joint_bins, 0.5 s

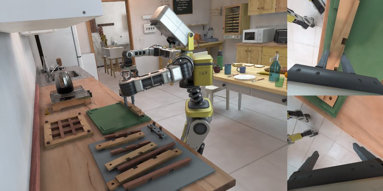R joints 99 43 -93 95 97 -93 -33, 471 -199 150, 0 0 -100, 100 -9 0, 110. L joints 80 29 -86 105 -98 91 -155, 410 78 56, 0 0 -100, 77 64 0, 38. Torso joints 452. Base. Camera 4 1318 544, 23 -92 -32, -97 -21 -10

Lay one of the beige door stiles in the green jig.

128 128 128 128 128 128 128 255 127 129 127 128 125 127 127 64 128 128 128 128
